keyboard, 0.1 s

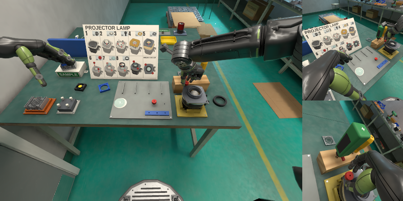R 171 429 466, 1 100 1, 75 -1 67, 29, tips 15 25 124, 24 69 125, 6 69 125, -10 41 64, -22 40 58. L -297 266 336, 54 82 -21, -35 -1 -94, 96, tips 15 12 123, 21 -106 124, 4 -106 125, -13 -107 122, -28 -104 102. Base. Head -1 51. Camera 553, 0 78 63, 100 0 0

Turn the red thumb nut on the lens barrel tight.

R> f1 s1 q11 ring 0 0 2 little 1 0 2
